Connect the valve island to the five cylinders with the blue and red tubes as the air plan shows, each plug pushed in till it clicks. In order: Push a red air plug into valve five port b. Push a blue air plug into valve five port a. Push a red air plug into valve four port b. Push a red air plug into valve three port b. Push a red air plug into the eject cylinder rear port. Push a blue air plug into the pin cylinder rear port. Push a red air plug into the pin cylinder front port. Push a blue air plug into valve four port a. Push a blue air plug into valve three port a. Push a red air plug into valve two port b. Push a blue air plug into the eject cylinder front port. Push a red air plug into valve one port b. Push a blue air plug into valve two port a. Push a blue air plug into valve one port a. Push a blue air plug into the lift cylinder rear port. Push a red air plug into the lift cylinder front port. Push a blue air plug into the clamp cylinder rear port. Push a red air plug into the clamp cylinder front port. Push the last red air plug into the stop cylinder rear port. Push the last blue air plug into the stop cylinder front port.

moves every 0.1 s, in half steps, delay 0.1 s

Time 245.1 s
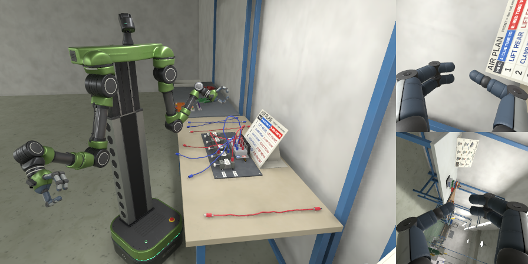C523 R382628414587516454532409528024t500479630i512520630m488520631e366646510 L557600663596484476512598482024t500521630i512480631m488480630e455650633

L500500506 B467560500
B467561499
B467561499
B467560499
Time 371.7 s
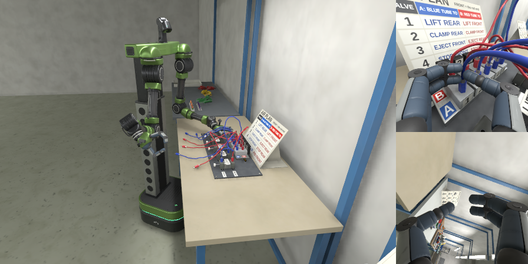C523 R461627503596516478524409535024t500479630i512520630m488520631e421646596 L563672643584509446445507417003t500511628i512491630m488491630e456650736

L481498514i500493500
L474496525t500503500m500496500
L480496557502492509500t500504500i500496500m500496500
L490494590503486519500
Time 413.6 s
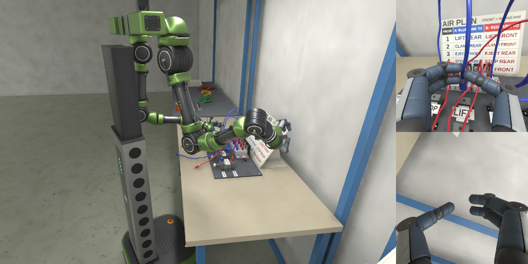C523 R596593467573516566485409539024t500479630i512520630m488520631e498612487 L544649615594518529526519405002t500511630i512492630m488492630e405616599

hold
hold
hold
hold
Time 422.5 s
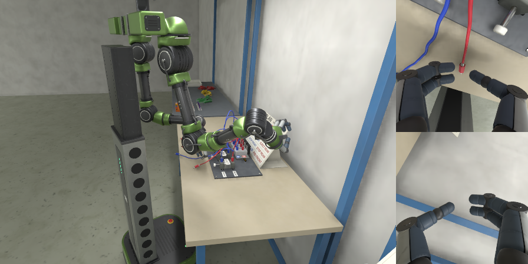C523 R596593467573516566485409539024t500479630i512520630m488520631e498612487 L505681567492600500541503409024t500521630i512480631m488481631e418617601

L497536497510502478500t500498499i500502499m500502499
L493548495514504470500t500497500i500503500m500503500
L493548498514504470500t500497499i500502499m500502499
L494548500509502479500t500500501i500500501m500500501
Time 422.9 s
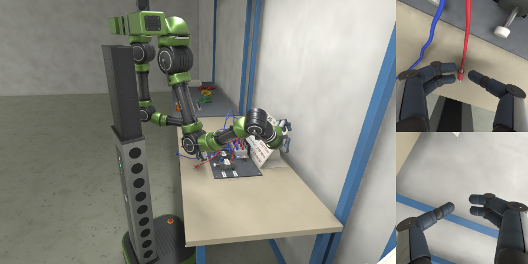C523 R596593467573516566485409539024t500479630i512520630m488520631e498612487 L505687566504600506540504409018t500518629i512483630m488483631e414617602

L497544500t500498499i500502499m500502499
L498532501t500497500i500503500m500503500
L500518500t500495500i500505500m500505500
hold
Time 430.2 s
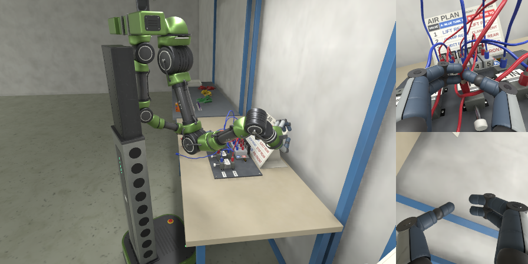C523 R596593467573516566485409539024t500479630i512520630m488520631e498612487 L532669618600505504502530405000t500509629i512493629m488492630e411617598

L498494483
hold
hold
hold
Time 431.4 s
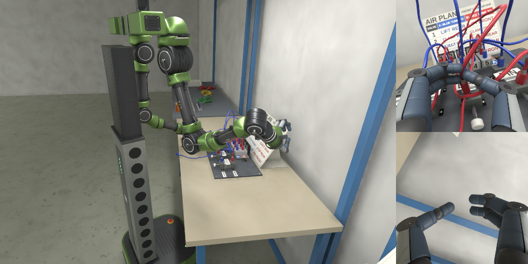C523 R596593467573516566485409539024t500479630i512520630m488520631e498612487 L532669617600507504501533405000t500509629i512493629m488492630e410617597

L493502538
L493500535
L494498524
hold
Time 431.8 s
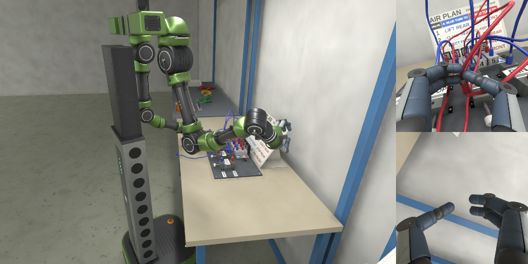C523 R596593467573516566485409539024t500479630i512520630m488520631e498612487 L531670624600507504501532405000t500509629i512493629m488492630e412617598

L499496490
L501496473
L503496461
L502496459
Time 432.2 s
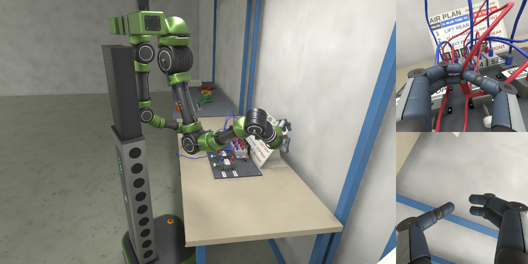C523 R596593467573516566485409539024t500479630i512520630m488520631e498612487 L532669622600507504502532405000t500509629i512493629m488492630e412617598

L501496465
L499496474
hold
L499498496500502500500
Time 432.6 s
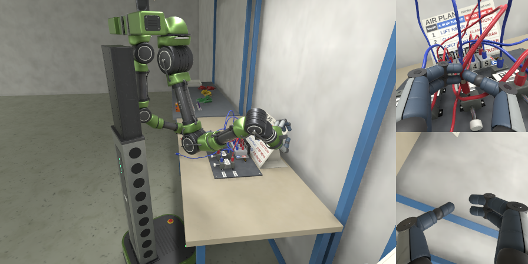C523 R596593467573516566485409539024t500479630i512520630m488520631e498612487 L532669616600507504502533405000t500509629i512493629m488492630e409617597

hold
hold
L497498500
hold
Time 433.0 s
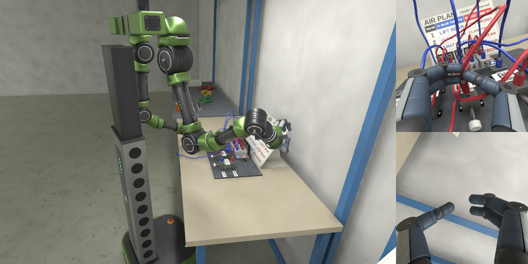C523 R596593467573516566485409539024t500479630i512520630m488520631e498612487 L532669616600507503501533405000t500509629i512493629m488492630e409617597

hold
hold
L497498500500498497500
L496496501
L496500501
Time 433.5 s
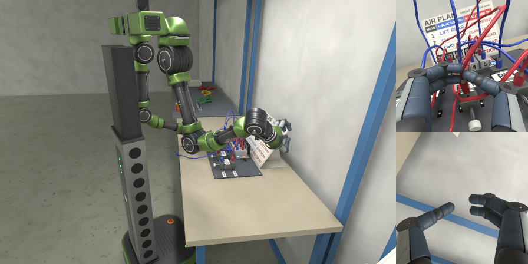C523 R596593467573516566485409539024t500479630i512520630m488520631e498612487 L532669615600506504501533406000t500509629i512493629m488492630e409617597

L497502503
L498508501
L498512501
L497514500
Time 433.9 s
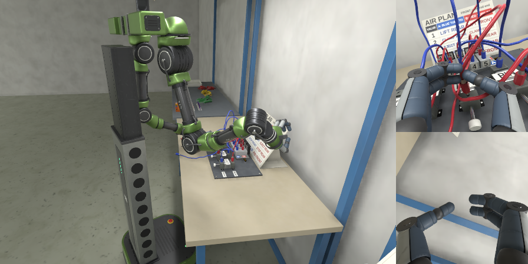C523 R596593467573516566485409539024t500479630i512520630m488520631e498612487 L532670616600506504502533406000t500509629i512493629m488492630e409617597

L497514500
hold
hold
hold
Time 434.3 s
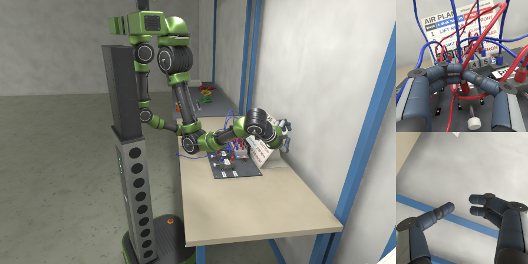C523 R596593467573516566485409539024t500479630i512520630m488520631e498612487 L532671616600506504502533406000t500509629i512493629m488492630e410617598

L497508500501500502500
L499514498503500503500
L499520498
L499522498
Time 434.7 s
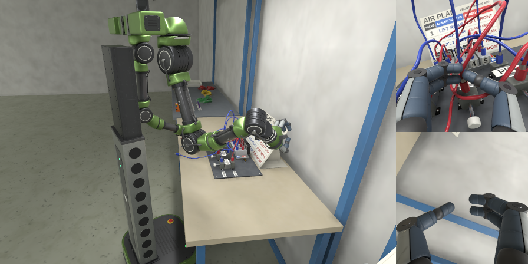C523 R596593467573516566485409539024t500479630i512520630m488520631e498612487 L532673615600507504501534406000t500509629i512493629m488492630e411617598

L497522500
L497522500
L496520501
hold
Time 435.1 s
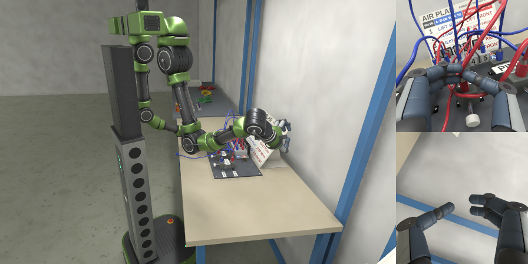C523 R596593467573516566484409539024t500479630i512520630m488520631e498612487 L533675615600507504501534406000t500508629i512493629m488491630e412617599

L494504500
L494494500
L496490498
L497486500
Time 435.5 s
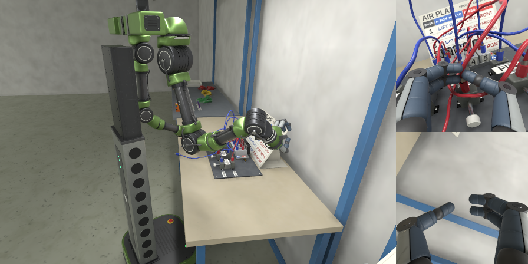C523 R596594467573516566485409539024t500479630i512520630m488520631e498612487 L533674615600507504501534406000t500508629i512492629m488491630e412617598

hold
hold
hold
hold
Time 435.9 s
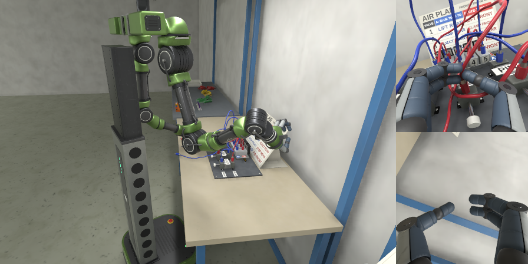C523 R596593467573516566485409540024t500479630i512520630m488520631e498612487 L533673615600508504501534406000t500509629i512492629m488492630e411617598

L497494500
hold
L494496500t500493494i500504497m500505497
L490496501t500502498i500497500m500497500
L487496500t500508500i500492501m500492501
L483496499t500508501i500491502m500491501
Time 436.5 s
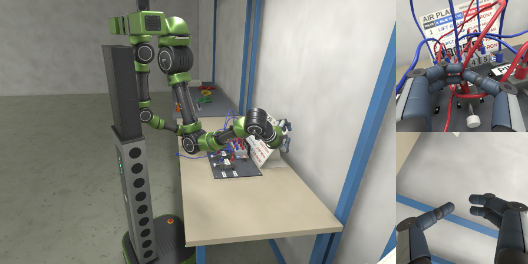C523 R596593467573516566485409540024t500479630i512520630m488520631e498612487 L532673615600507504501534406001t500510629i512492629m488492630e411617598

L475498498t500508501i500493501
L467494499498500501500t500507500
L452480496497500508500t500508500i500496500m500496500
L437464494493502519500
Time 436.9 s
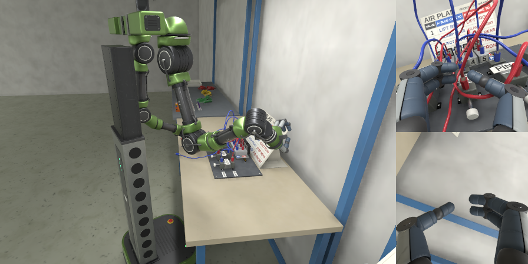C523 R596593467573516566485409539024t500479630i512520630m488520631e498612487 L529672615600507504501534406019t500519629i512483631m488483631e408617596

L424448492492502528500
L419442485493502535500t500499500
L416440480493502538500t500497500
L418442475491502539500
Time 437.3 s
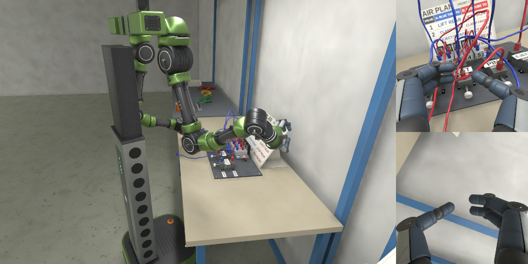C523 R596593467573516566484409539024t500479630i512520630m488520631e498612487 L517665613597523502495530405027t500524629i512480631m488480631e395614587

L420448469491500539500t500498500
L422452464493500541500
L422456459494500539500
L421458457494500539500
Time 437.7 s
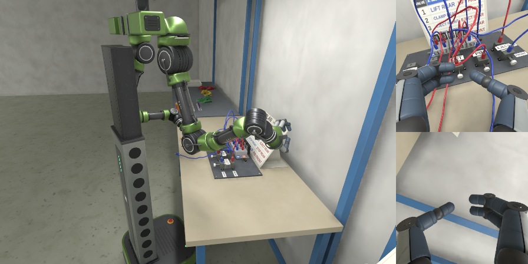C523 R596593467573516566484409539024t500479630i512520630m488520631e498612487 L502656608589546500488523403024t500521629i512480631m488480631e384608579

L420462456494500539500
L422464456494500539500
L428466459494502536500
L436470463495502531500
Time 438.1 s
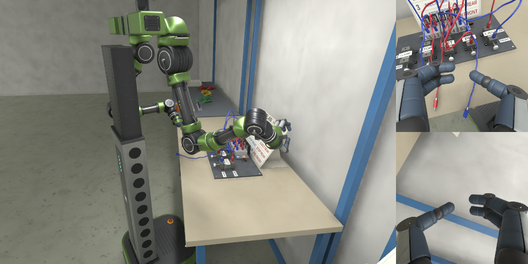C523 R596593467573516566484409539024t500479630i512520630m488520631e498612487 L488649600574567498483516403024t500521629i512480631m488480631e373603577

L448478471495500525500
L462484480497500518500
L478490490499500511500
L489496496
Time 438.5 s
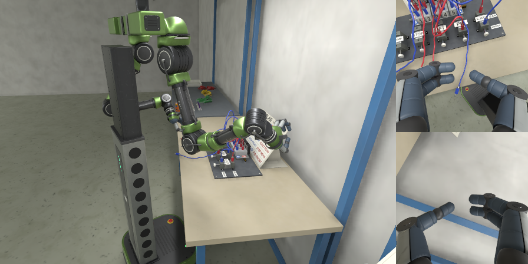C523 R596593467573516566484409539024t500479630i512520630m488520631e498612487 L478645594562578496481511402024t500521629i512480631m488480631e367600580

hold
hold
hold
R498494501 L498494501
R498480501e500482500 L498482501e503484497
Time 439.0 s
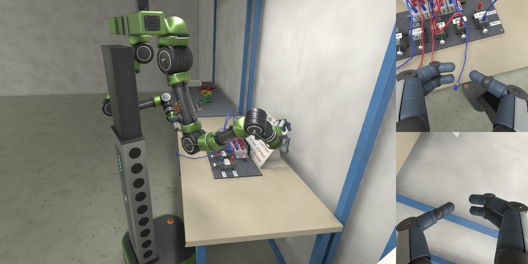C523 R596593467573516566485409539024t500479630i512520630m488520631e498612487 L476644593560580496480510402024t500521629i512480631m488480631e366599580

R498462501e500464500 L498464501e502466499
R498448501e500452500 L498452501e502452499
R497448503e500450500 L498450501e502450499
R497456503e498454501 L498458501e502454499
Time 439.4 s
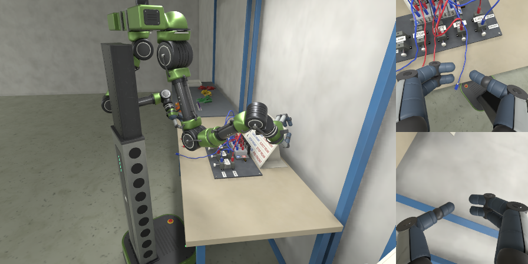C523 R596587467573516566484409539024t500479630i512520630m488520631e498607487 L476638593560580496480510402024t500521629i512480631m488480631e366595580

R497472503e497470503 L498472501e502470499
hold
hold
R498498501
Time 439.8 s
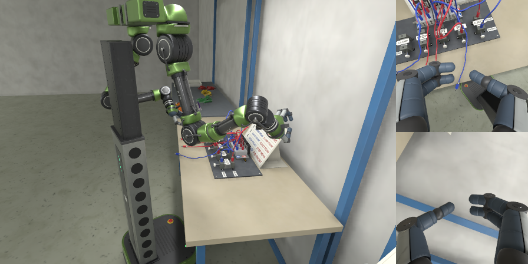C523 R596582467573516566485409539024t500479630i512520630m488520631e498601487 L476633593560580496480510402024t500521629i512480631m488480631e366588580

L498500501
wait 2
B500502498
B500508494
B501516489
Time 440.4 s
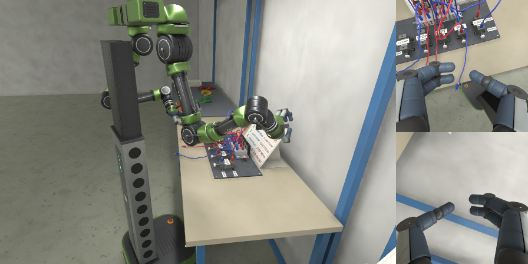C523 R595583466573516566485409539024t500479630i512520630m488520631e498602487 L476633593560580496480510403024t500521629i512480631m488480631e366588581

B501524483
B501531478
B502537474
B503543470
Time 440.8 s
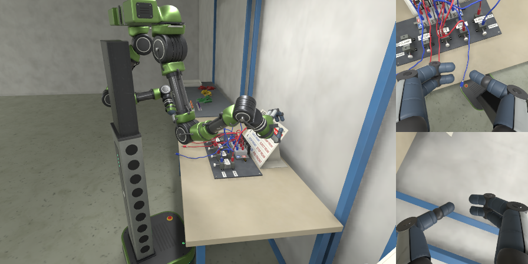C523 R585582467577516562487409540024t500479630i512520630m488520631e490602493 L474633601560580493475510404024t500521629i512480631m488480631e364588591

B503548465
B503553461
B503558458
B504562455
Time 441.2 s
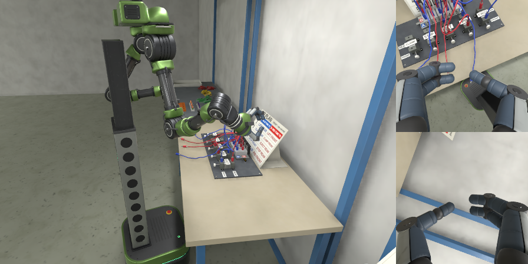C523 R566582470583516553491409541024t500479630i512520630m488520631e475602505 L470633615559580486464510407024t500521629i512480631m488480631e359588617

B505565453
B505568451
B505570450
B505571449
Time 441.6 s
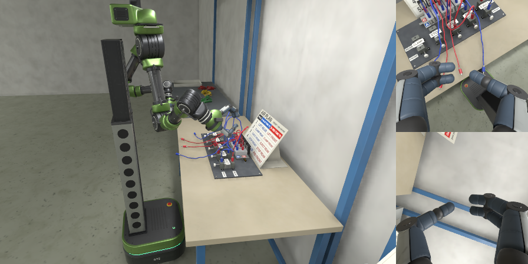C523 R540582477590516540497409542024t500479630i512520630m488520631e456602525 L466633635556580478451510414024t500521629i512480631m488480631e358588652

B505571449
B505570449
B505569450
B505567451
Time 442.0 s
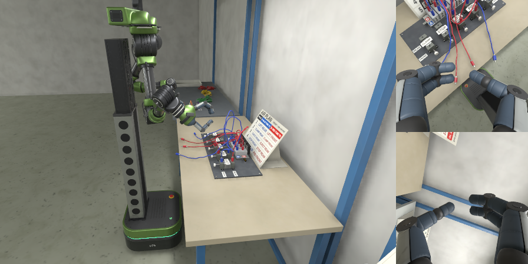C523 R515582489595516525504409542024t500479630i512520630m488520631e439601549 L467633656552580469438510422024t500521629i512480631m488480631e362588690

B505565453
B504562456
B504557459
B504552462
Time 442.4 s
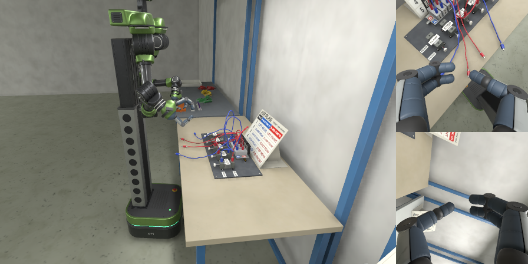C523 R494582503598516512510409541024t500479630i512520630m488520631e427601573 L470633676547580462428510432024t500521629i512480631m488480631e371588725

B503548465
B502542469
B502535474
B501529479
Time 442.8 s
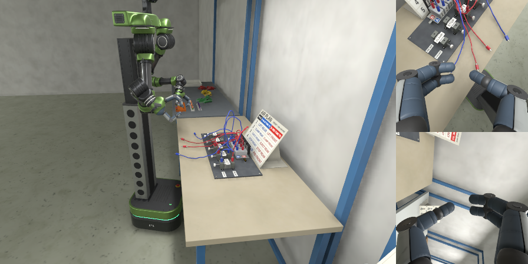C523 R480582515599516502514410540024t500479630i512520630m488520631e420602592 L474634689543580457421510440024t500521629i512480631m488480631e381588749

B501523484
B501515489
B500508494
hold
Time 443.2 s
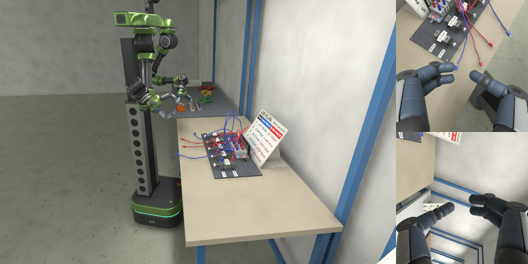C523 R475582521599516497516410540024t500479630i512520630m488520631e418602602 L476634694541580455418510443024t500521629i512480631m488480631e387588760

hold
B500501499
B500503498
B500504497
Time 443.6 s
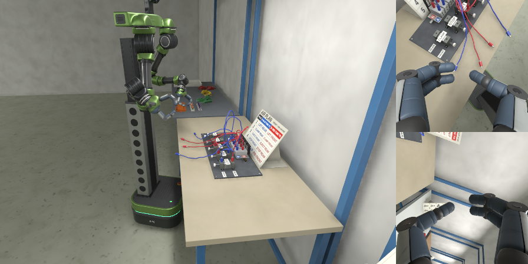C523 R474583519599516497516409539024t500479630i512520630m488520631e418601603 L476633693541580456418510443024t500521629i512480631m488480631e388588761

B500505497
B500506497
B501506496
B501507495
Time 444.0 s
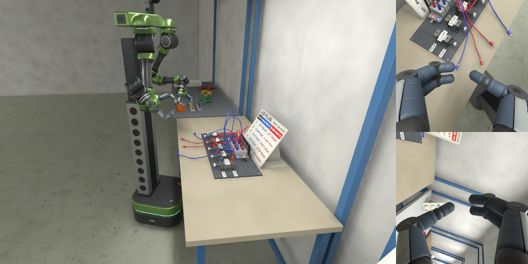C523 R473582522599516496517409539024t500479630i512520630m488520631e417602605 L477634696540580455418510444024t500521629i512480631m488480631e389588763

B500507494
B500508494
B500509494
B500509493
